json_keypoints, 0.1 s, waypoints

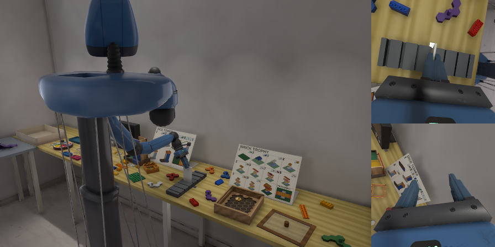R 704 256 635, 74 32 -59, 67 -27 69, 70. L 576 -34 139, -5 -53 -85, -100 5 3, 4. Base. Camera -778 -876 881, 82 51 -26, 53 -85 -1
{"right": {"points": [615.2, 218.1, 706.4, 673.6, 268.5, 604.1, 733.9, 244.4, 665.9]}, "left": {"points": [582.7, 29.5, 240.3, 564.7, -33.3, 139.1, 588.1, -34.6, 138.4]}, "base": [0.0, 0.0, 0.000]}

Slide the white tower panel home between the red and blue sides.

{"right": {"points": [615.5, 217.0, 706.3, 673.4, 268.8, 604.3, 733.9, 244.4, 665.8]}, "left": {"points": [583.4, 33.7, 259.8, 567.3, -29.3, 158.4, 587.3, -30.3, 157.8]}, "base": [-0.2, -0.7, 0.000]}
